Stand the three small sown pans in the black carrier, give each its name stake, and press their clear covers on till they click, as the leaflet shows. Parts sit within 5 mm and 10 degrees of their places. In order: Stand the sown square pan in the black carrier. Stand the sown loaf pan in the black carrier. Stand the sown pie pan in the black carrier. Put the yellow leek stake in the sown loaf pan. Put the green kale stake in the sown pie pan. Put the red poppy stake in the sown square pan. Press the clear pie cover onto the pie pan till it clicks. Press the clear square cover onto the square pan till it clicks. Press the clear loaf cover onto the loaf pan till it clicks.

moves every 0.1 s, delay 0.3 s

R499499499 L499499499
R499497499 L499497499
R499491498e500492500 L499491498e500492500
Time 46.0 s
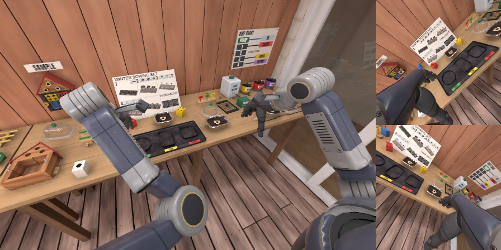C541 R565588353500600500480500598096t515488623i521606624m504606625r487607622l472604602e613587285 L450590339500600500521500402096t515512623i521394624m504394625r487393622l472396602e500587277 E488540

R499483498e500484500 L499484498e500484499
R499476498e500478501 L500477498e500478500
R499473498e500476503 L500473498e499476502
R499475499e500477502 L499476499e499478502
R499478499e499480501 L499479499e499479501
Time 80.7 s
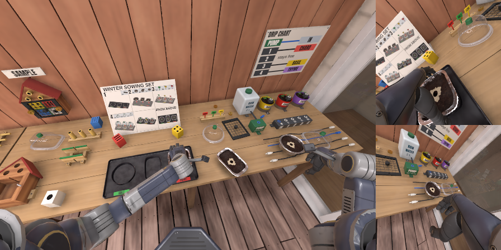C549 R623632310500600500557500582046t515520624i521581625m504580625r487580621l472612597e594621224 L496671337500600506519506402096t512514621i523380615m503382616r486382613l470378586e437629262 E500549

L500467499t501505498i499500501l501502503
L507459498500504500500t502504498l501504505
L516459498500509501500
L525471497499513501500r500499500e503488529
L532485497499516500500e505488526
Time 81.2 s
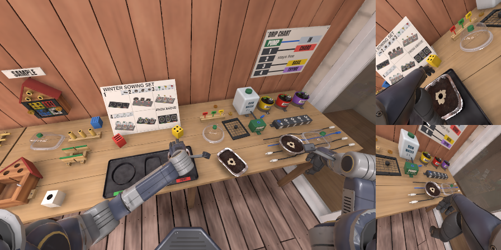C549 R623632310500600500557500582046t515520624i521581625m504580625r487580621l472612597e594621224 L497664337500600506519506402096t513528614i522376612m504376613r487375610l470377586e437628264 E500549

L534494497499517500500e507490521
L534497496499517500500e508491518
L534499496499518500500e509491517
L534499496500518500500e510490517
L534499497500518500500
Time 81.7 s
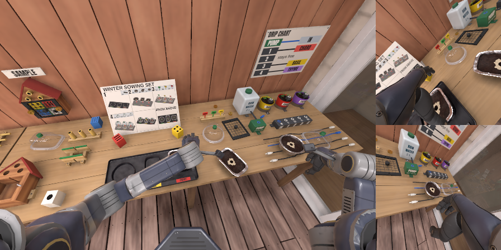C549 R623632310500600500557500582046t515520624i521581625m504580625r487580621l472612597e594621223 L513651335500600504490504401096t515530612i521376613m504376613r487375610l471380589e439622277 E500549

L534500497499518500500
L533499496499517499500
L533499496499517499500
L534499497499517500500
L534499497500518500500e518484516
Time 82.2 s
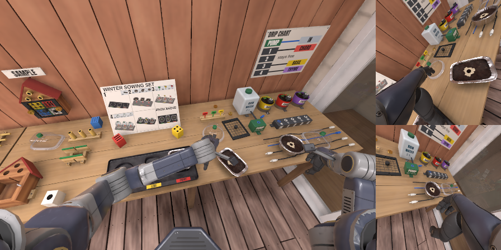C549 R623632310500600500557500582046t515520624i521581625m504580625r487580621l472612597e594621223 L533651334500600503457502410096t515530612i521376613m504376613r487375610l471380589e446617287 E500549

L534499496500518499500e518484515
L533499497499517499500
L530499497499516500500
L525499497500513500500
L514499498500507499500
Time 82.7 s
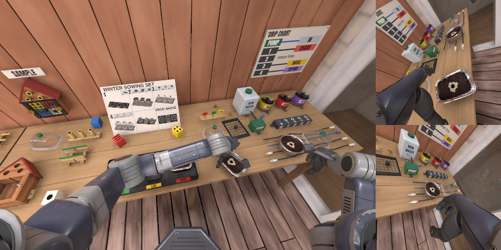C549 R623632310500600500557500582046t515520624i521581625m504580625r487580621l472612597e594621223 L552650332500600501429501429096t515530612i521376613m504376613r487375610l471380589e455609295 E500549

L504499499
hold
hold
hold
hold
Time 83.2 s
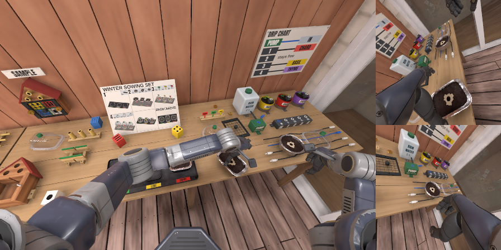C549 R623632310500600500557500582046t515520624i521581625m504580625r487580621l472612597e594621223 L561650332500600500419500441096t515530612i521376613m504376613r487375610l471380589e463604298 E500549

L499512500t500496503i500505504m500503503r501506504l501504504
L499524502500501500500t500491506i500506504m500510508r501507505l501505505
L499530502t500490506i500506505m500507506l501505505
L499531501t500496503i500506504m500505504r500506504l501505504
L499527500t500502498m500503501l500504503
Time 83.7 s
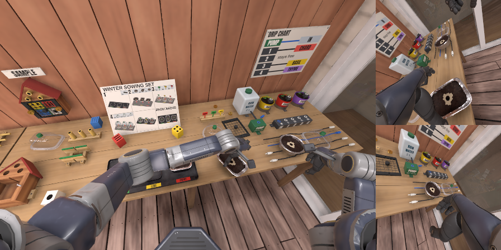C549 R623632310500600500557500582046t515520624i521581625m504580625r487580621l472612597e594621223 L561654332500600500419500441096t515529614i521378614m504377615r487378612l471382591e463605297 E500549

L499521500t500503498m500502501e504502497
L499517499501500500500t500500499e503500498
L499513499t500496502
L499507499t500497502i500502501m500501501
Lt500495502i500504502m500502501
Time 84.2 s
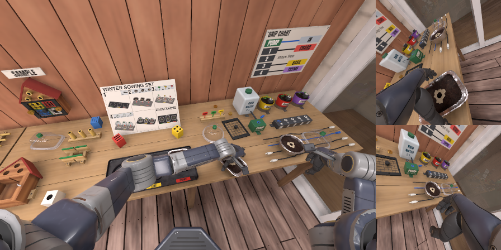C549 R623632310500600500557500582046t515520624i521581625m504580625r487580621l472612597e594621223 L561669333500600500419500442096t515524616i521386619m504385620r488385617l472388597e465608294 E500549

Lt500499500i500501500m500500499
Li500499499m500499499
hold
Lt500501500
Lt502498501i500506502m500506501r499506502
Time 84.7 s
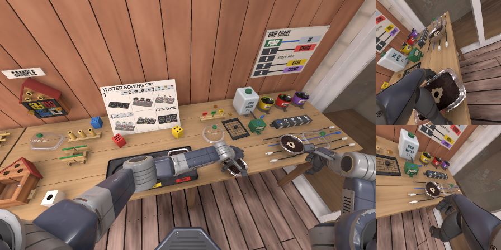C549 R623632310500600500557500582046t515520624i521581625m504580625r487580621l472612597e594621223 L561672333500600500419500442096t515519618i521388620m504387621r488385617l472388597e466609293 E500549

Lt501491504i501506502m499506501r498506502
Lt499493503i501506502m499506501r498506502
Lt496492503i501506502m500506501r499506502
Lt496489503i500506502m500506501r500506502
Li500506502m500506501r500506501
Lt499490503i500506502m500505501r500506501
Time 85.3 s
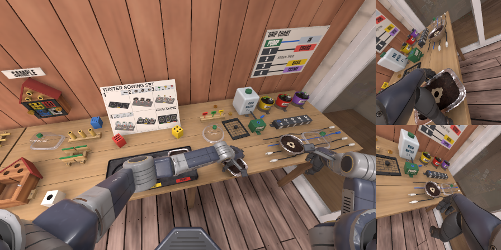C549 R623632310500600500557500582046t515520624i521581625m504580625r487580621l472612597e594621223 L561672333500600500419500442096t516514621i522392621m503391621r486391619l472388597e466609293 E500549

Lt499489503m500505501r500506501
Li500506501m500505501r501506501
Lt500487502m500505501
Lm500505501
Lt501487502m500505500
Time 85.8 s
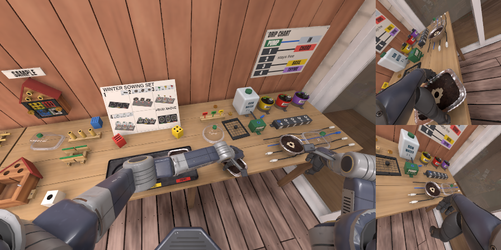C549 R623632310500600500557500582046t515520624i521581625m504580625r487580621l472612597e594621223 L561672333500600501419500442094t512507624i522397623m503399623r486398621l472388597e466609293 E500549

hold
L499499499
L499498499
L499496499
L499494499
L500489499
L500483499
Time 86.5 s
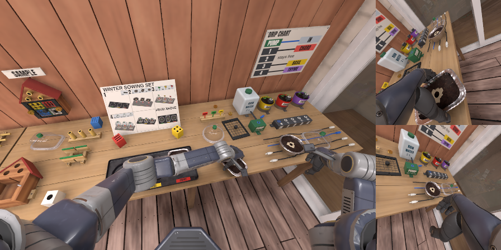C549 R623632310500600500557500582046t515520624i521581625m504580625r487580621l472612597e594621223 L561672333500600500419500442090t513506624i522398623m504404623r486399621l472388597e466608293 E500549

L497476499
L495468499
L486464499500501500500
L473466498500503500500e473498507
L461474497500505500500e463502502
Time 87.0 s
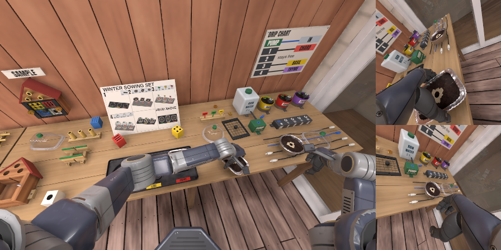C549 R623632310500600500557500582046t515520624i521581625m504580625r487580621l472612597e594621223 L561665333500600500419500442090t513506624i522398623m504404623r487400621l472388597e464608295 E500549

L452486496499506500500e458508494
L448495496499506500500e457511487
L448499496500506501500e458511484
L448500496500507501500e460509481
L448501496499507500500e462508478
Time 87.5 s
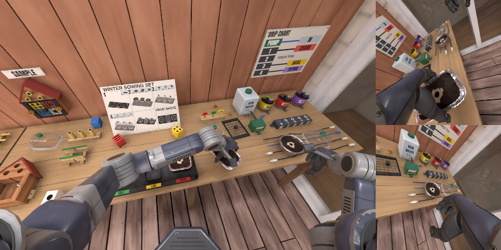C549 R623632310500600500557500582046t515520624i521581625m504580625r487580621l472612597e594621223 L545650332501600501415501447090t513506624i522398623m504404623r487400621l472388597e448609295 E500549

L448501496499506500500e464506476
L448500496499506501500e467504476
L448500496499506501500e470502475
L448500496500506500500e472501474
L448501496500507500500e474500474
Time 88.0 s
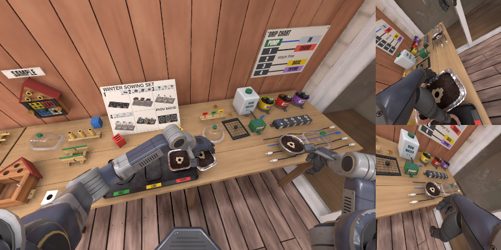C549 R623632310500600500557500582046t515520624i521581625m504580625r487580621l472612597e594621223 L520650331501600501410501456090t513506624i522398623m503404623r487400621l472388597e426614283 E500549

L448501496499507500500e477498476
L448500496499506500500e479496478
L448500497499506501500
L449500497499506501500
L450500497500506500500
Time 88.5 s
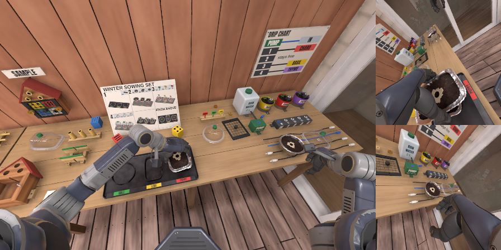C549 R623632310500600500557500582046t515520624i521581625m504580625r487580621l472612597e594621223 L489650329501600501405501468090t513506624i522398623m503404623r487400621l472388597e411615268 E500549

L458505497500505500500
L471514497499503500500
L484515498499502500500e497499495
L494507499
hold
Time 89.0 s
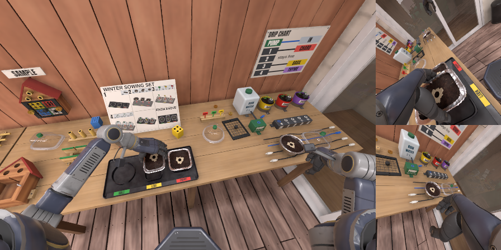C549 R623632310500600500557500582046t515520624i521581625m504580625r487580621l472612597e595621224 L464650328501600501403501477090t513506624i522398623m503404623r487400621l472388597e403613257 E500549

hold
L500499499
hold
hold
L500507499
L500516499501501501500
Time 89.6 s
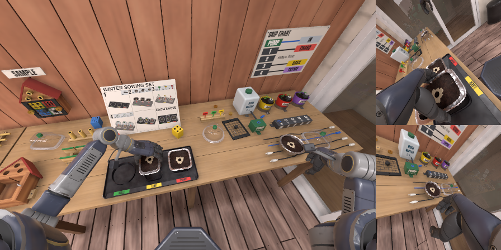C549 R623632310500600500557500582046t515520624i521581625m504580625r487580621l472612597e595621224 L458655328501600500402501480090t513506624i522398623m503404623r487400621l472388597e402613256 E500549

L500521499
L500523499
L500520499500501500500
L500515499
L500511499
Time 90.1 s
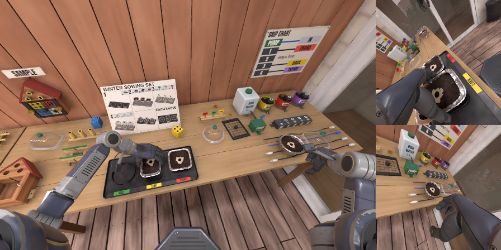C549 R623632310500600500557500582046t515520624i521581625m504580625r487580621l472612597e595621224 L458663328500600500402500481090t513506624i522398623m503404623r487400621l472388597e404615255 E500549

L500509499
L500505499
hold
hold
R507504513t500486501i500506500m500507500r500507500l501483510e502502514 Lt500494501i500502500m500502500r500502500
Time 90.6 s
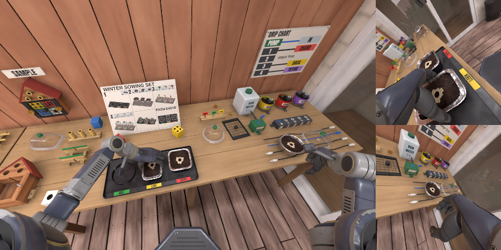C549 R623632310500600500557500582046t515520624i521581625m504580625r487580621l472612597e595621224 L458671328500600500402500481090t513506624i522398623m503404623r487400621l472388597e407617254 E500549

R515509527500501500500t500478501i500515500m500516500r500514500l501486509e504503527 Lt501500500i500500501m500500501r500500501
R519514535500502500500t500472500i500519501m500523500r501516501l500495504e509499531 Lt500502500i500498500m500498500r500498500l500498499
R521516540500502500500t500473495i500525495m500521498r500526497l500510494 Lt500502500i500497500m500497500r500497500l500497498
R522516541501502500500t500478492i500524490m500523492r500526492l500516488 Lt499502500i500497500m500496500r500496500l500496497
R523515541501503499500t500478488i500527484m500525485r500524488l499518486 Lt500505498i500492499m500491500r500493499l500494494
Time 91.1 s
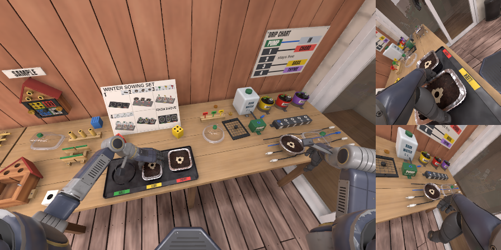C549 R628635318500600499558501582072t515504625i521591626m504591626r487590622l472599605e596622230 L458671328500600500402500482092t513507624i522396623m503403624r486399621l472388597e407617255 E500549

R523514541501503499500t499483488i500517488 Lt501515493i499487495m500484496r501487495l498490489
R522514542501503499500t498489491r500509494 L499497499t500517491i499492496r501491496l498492491
R522515542t499495495r500506496l499504496e515480535 L499483499t501509494i499496497m501492497l499496496e493494502
R522515541501502499500t500498499m500501500l499504496e512478536 L499466499t501498500i500498498m501498500l500500501e489490504
R521512537501503499500t501499500 L500455499t502494502l501503503e488487507
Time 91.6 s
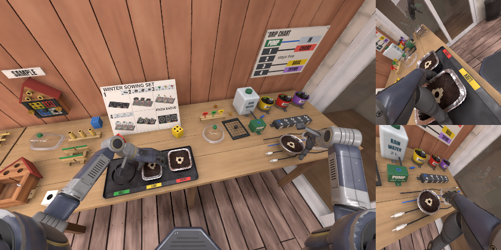C549 R640644341499600499561501579096t515469612i521626611m504626612r488623611l472618591e605615246 L458671328500600500402500482096t513519620i522385620m503390622r487388618l471380589e407617254 E500549

R517510532r500501499 L498450499500499500500t504497502i500497498l501504504e487485509
R510505518 L492449500500495500500t503499501i500497498m500501500l501505505e486485507
Rl500501499 L486452501500490500500l501505505e487486503
R500498499 L480462502500486500500t499499500l500505505e489490497
R499499498501501500500 L475474503500484500500t498500500l500504504e492494492
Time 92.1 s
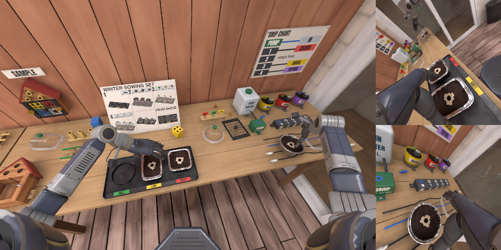C549 R650652361500600498564502577096t515466609i521626610m504628611r488628607l470622587e610604265 L457649328499600500402500480096t516521618i521387621m504385621r487385617l471381591e401612256 E500549

R499499499 L473485504500483499500t498500500e494497489
L474491505500482499500
L474495504500482500500
L474497504500482500500
L474498503500482500500
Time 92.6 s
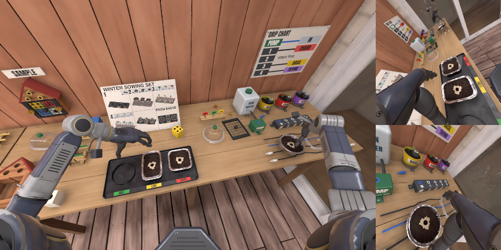C549 R651651362500600500564500577096t515466609i521626610m504628611r487628607l470623586e610603267 L445633330500600501412500453096t515520619i521388621m504386621r487385617l471388597e396607253 E500549

L475499502500483500500
L475500501500483500500
L475500500500482501500
L476499499500482501500e501501488
L476499497500482500500e501501487
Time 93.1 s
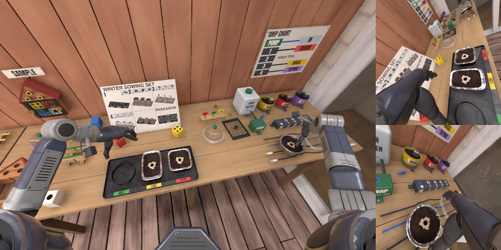C549 R651651362500600500564500577096t515466609i521626610m504628611r487628607l470623586e610603267 L431632332500600500433500426096t515520619i521388621m504386621r487385617l471388597e396609245 E500549

L476500495500482500500
L477500494500483500500
L477499492501483500500
L477499491500482500500
L478500489500482500500
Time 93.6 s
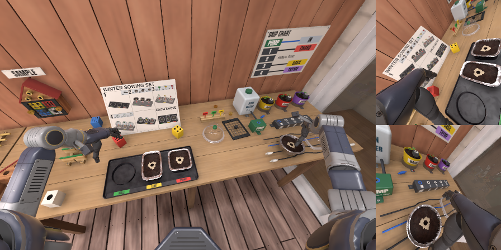C549 R651651362500600500564500577096t515466609i521626610m504628611r487628607l470623586e610603267 L418632331500600500462500407096t515520619i521388621m504386621r487385617l471388597e398611238 E500549

L478500488500483501500
L478500486500483501500
L479500485500482500500e507504488
L480499484500482500500e508505489
L479499484500483500500e515510494
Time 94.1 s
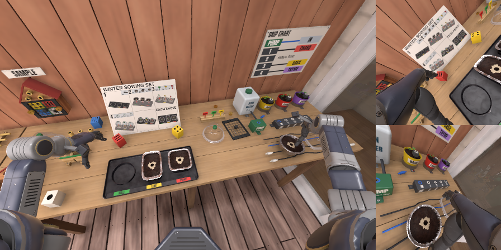C549 R651651362500600500564500577096t515466609i521626610m504628611r487628607l470623586e610603267 L406632326500600501495501400096t515520619i521388621m504386621r487385617l471388597e402615231 E500549

L479500483500483500500e521514499
L479500483500482500500e522515502
L479500483500482500500e521514505
L480500483499483500500e520512506
L481500484499484500500e517510508
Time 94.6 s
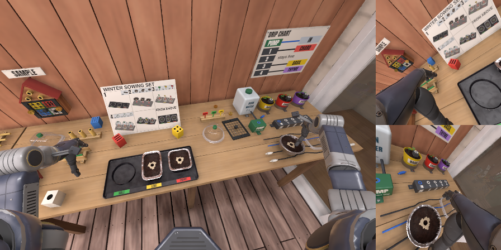C549 R651651362500600500564500577096t515466609i521626610m504628611r487628607l470623586e610603267 L394632318500600501529501404096t515520619i521388621m504386621r487385617l471388597e410620226 E500549

L484500487500486500500e514508507
L491500492500492500500e507504505
hold
hold
hold
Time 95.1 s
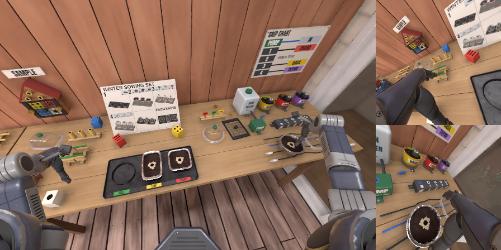C549 R651651362500600500564500577096t515466609i521626610m504628611r487628607l470623586e610603267 L384632310500600501556501417096t515520619i521388621m504386621r487385617l471388597e421626229 E500549

hold
R497516502
R495531504
R496536503501500499500 L499500499
R499532501501500499500
R499526499
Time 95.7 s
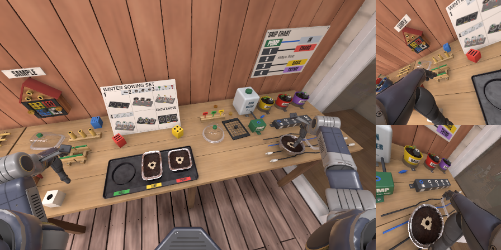C549 R650657363500600499564501577096t515466609i521627610m504628611r487628607l470623586e610604268 L384632310500600501557500418096t515520619i521388621m504386621r487385617l471388597e422627230 E500549

R499518499
R500509498
hold
R500499499
hold
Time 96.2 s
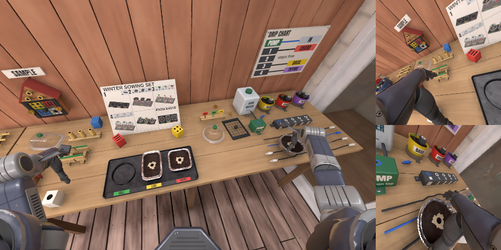C549 R650671364500600500564500577096t515466609i521627610m504628611r487628607l470623586e605606271 L384632310500600501557500418096t515520619i521388621m504386621r487385617l471388597e422627229 E500549

Rt500503502i500496503m500495503r500496503l501496504
Rt500510507i500489509m500488509r500488509l502489511
Rt500513509i500489509m500488509r500488509
Ri500488508m500489508r500489508l501490508
Rt500502503i500486508m500488507r500489507l500489508
Rt500496497i500497501m500500499r500499500l500497502
Rt500502500i500496501m500501498r500498500
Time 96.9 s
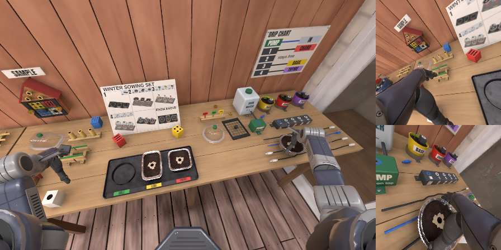C549 R650671364500600500564500577096t515473615i521618617m504618618r488618614l472614595e605606271 L384632310500600501557500418096t515520619i521388621m504386621r487385617l471388597e422627229 E500549

Rt500509503i499496500m500503497r500499500
Rt500507503i500499499m500500499r501500500
Rt500507503i500495501m500494503r500501500l500496503
Rt499507503i500494503r500499500l500495504
Rt498506502i500492504m500494503r500497501
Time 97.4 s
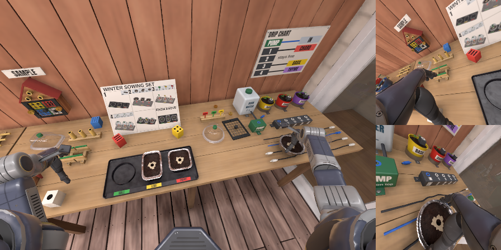C549 R650671364501600501564499577096t515474615i521613621m504615620r487613618l472608599e605606271 L384632310500600501557500418096t515520619i521388621m504386621r487385617l471388597e422627229 E500549

Rt498506502
Rt498508502i499492503
Rt499508503i499492503r500498501
Rt499509503i499491503m500495501r500497501
hold
R500500499
R500499499
R500497499
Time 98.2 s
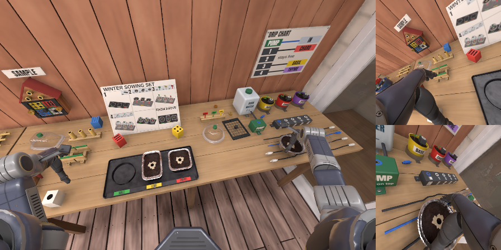C549 R650671364500600500564500577096t516480618i521612621m504612622r487612618l472604603e605606271 L384632310500600501557500418096t515520619i521388621m504386621r487385617l471388597e422627230 E500549

R500494499t497507502i500492503r500496501
R500489499
R500485499
R500484499
R499482499
R499482499e506495498
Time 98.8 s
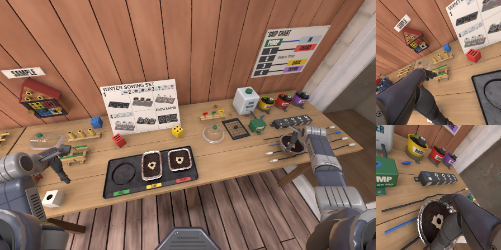C549 R649669363500600500564500577096t515480619i521612621m504612622r487612618l472604603e605606270 L384632310500600500557500418096t515520619i521388621m504386621r487385617l471388597e421627229 E500549

R500485499
R500491499t497506502i500493503m501495502r501496502
hold
hold
Rt497506501i499494502r500494502
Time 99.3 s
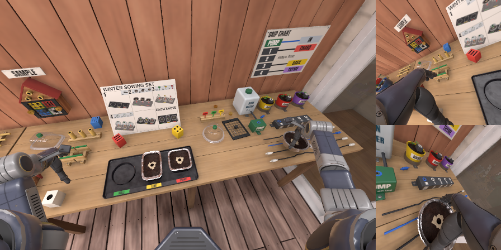C549 R650661363501600500564500577096t515480619i521612621m504612622r487612618l472604603e608605268 L384632310500600501557500418096t515520619i521388621m504386621r487385617l471388597e422627229 E500549

hold
hold
R499490499
R497481498500499500500
R489474497500498500500
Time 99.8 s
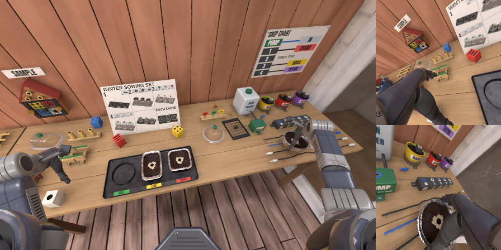C549 R650660363500600500564500577096t514479618i521612621m504612623r487611619l472604603e608605268 L384632310500600500557500418096t515520619i521388621m504386621r487385617l471388597e422627229 E500549

R478472495500496500500
R464480493500494500500
R452491491500492500500e494514485
R447497490500491500500e491515486
R447499490499491500500e489515488
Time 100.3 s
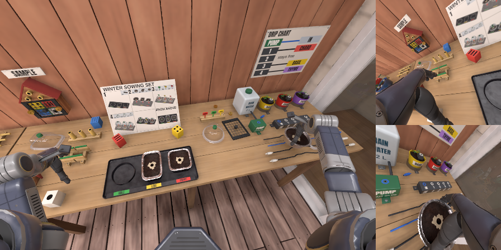C549 R645650363500600500562499579096t514479618i521612621m504612623r487611619l472604603e609605265 L384632310500600500557500418096t515520619i521388621m504386621r487385617l471388597e421627229 E500549

R447500491499491500500t499506502e488514491
R447500491500491501500e488513492
R447499490500491501500e487512493
R447499490499491500500e487511495
R447499490499491500500e488509497
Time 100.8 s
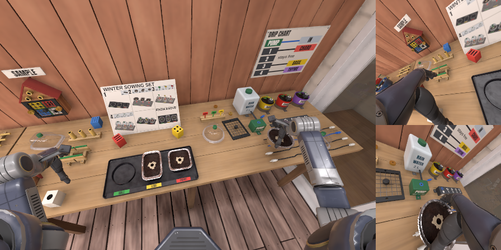C549 R617648358501600500548499588096t514479618i521612621m504612623r487611619l472604603e604614258 L384632310500600500557500418096t515520619i521388621m504386621r487385617l471388597e422627229 E500549

R447499490500491501500e488508498
R447499490500491501500e488508500
R447499490500491500500e489507502
R448499490500491500500e490505504
R448499491499491500500e490504506
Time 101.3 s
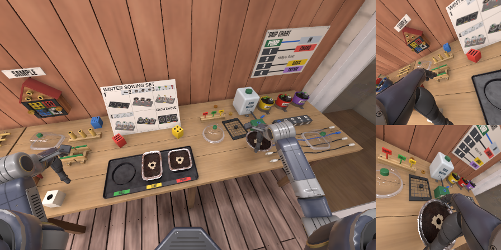C549 R588648353500600501533499594096t515479618i521612621m504612623r487611619l472604603e596620254 L384632310500600500557500418096t515520619i521388621m504386621r487385617l471388597e422627229 E500549

R448500490499491500500e490503509
R448499490500491500500e491502510
R448499490500491501500t497506502e491501513
R448499490500491501500e491500516
R449499490500491500500e490499519
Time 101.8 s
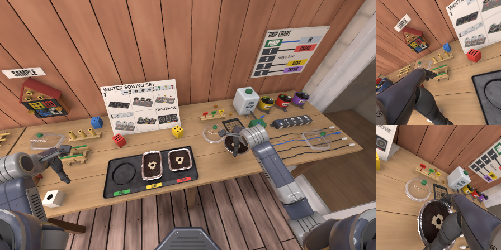C549 R559648348501600500516500599096t515479618i521612621m504612623r487611619l472604603e590623257 L384632310500600501557500418096t515520619i521388621m504386621r487385617l471388597e422627229 E500549

R449499490500491500500e489497521
R448499490500491501500e487496523
R448499491500491501500e485495525
R449499491500491500500e483493526
R449499490500491500500e480492526
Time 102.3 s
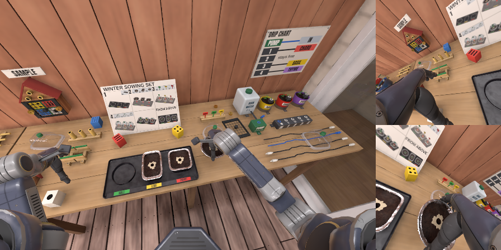C549 R530648343500600500499500600096t515479618i521612621m504612623r487611619l472604603e585623266 L384632310500600500557500418096t515520619i521388621m504386621r487385617l471388597e422627229 E500549

R449498490500491501500e478492525
R449498490500491501500e475491525
R448499490501491501500e472489524
R449499490501491501500e470488522
R450498490500492500500e468487519
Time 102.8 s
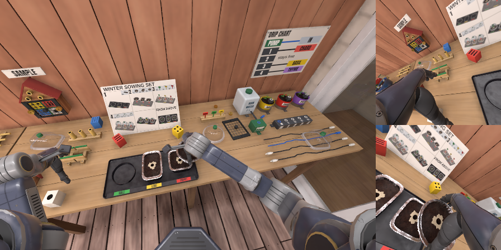C549 R501648338500600499482501598096t515479618i521612621m504612623r487611619l472604603e574619280 L384632310500600500557500418096t515520619i521388621m504386621r487385617l471388597e422627229 E500549

R452498491500492500500e467487517
R458498492501493501500e471489512
R468499493501494501500e477491508
R483498495
R496498498
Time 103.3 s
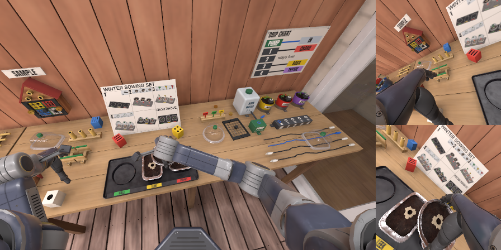C549 R472648333501600499466501594096t515479618i521612621m504612623r487611619l472604603e557613292 L384633310500600500557500418096t515520619i521388621m504386621r487385617l471388597e422627229 E500549

hold
hold
hold
hold
R502499499
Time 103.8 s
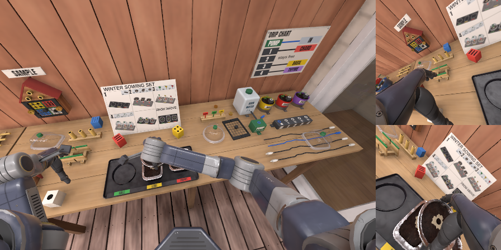C549 R463648332500600500461500592096t515479618i521612621m504612623r487611619l472604603e551610294 L384632310500600501557500418096t515520619i521388621m504386621r487385617l471388597e423627229 E500549

R503499499
hold
hold
hold
B500500501
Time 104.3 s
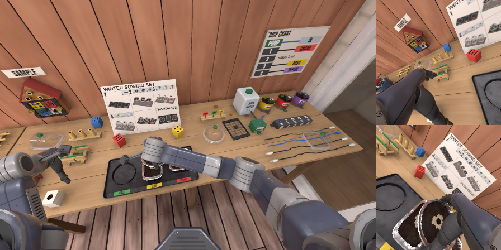C549 R464648332500600500461500592096t515479618i521612621m504612623r487611619l472604603e551610294 L384633310500600500557500418096t515520619i521388621m504386621r487385617l471388597e423627229 E500549

B502500509
B506500523
B510500539
R500500500 B514500552
B516500562
B517500566
